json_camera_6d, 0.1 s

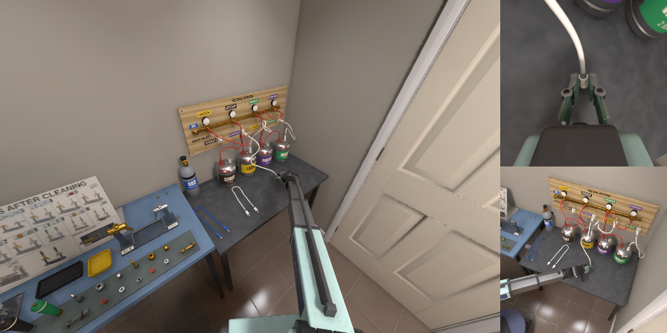R 210 85 1238, -18 9 98, 75 -63 20, 15. Head -4 38. Camera 865, 0 -79 -62
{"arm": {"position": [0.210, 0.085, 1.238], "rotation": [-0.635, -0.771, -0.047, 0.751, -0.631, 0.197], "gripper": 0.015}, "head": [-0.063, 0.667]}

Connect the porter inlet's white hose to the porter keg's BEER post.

{"arm": {"position": [0.211, 0.074, 1.224], "rotation": [-0.635, -0.771, -0.047, 0.751, -0.631, 0.196], "gripper": 0.000}, "head": [-0.066, 0.668]}
